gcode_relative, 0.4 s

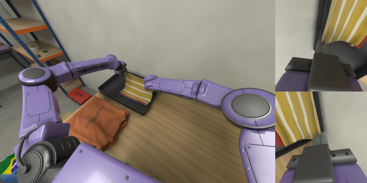R 638 124 982, 76 14 -64, 65 -10 75, 5. L 676 355 986, 63 -10 -77, -76 12 -64, 2. Base. Head 22 48. Camera 123 30 1446, 62 25 -74, 37 -93 0

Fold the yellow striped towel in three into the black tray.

T1 G91 G1 X22.9 Y-3.6 Z-23.7 A0.1 B-0.4 C0.0 S0.0
T2 G91 G1 X22.5 Y-3.7 Z-23.4 A0.0 B0.0 C0.0 S4.6
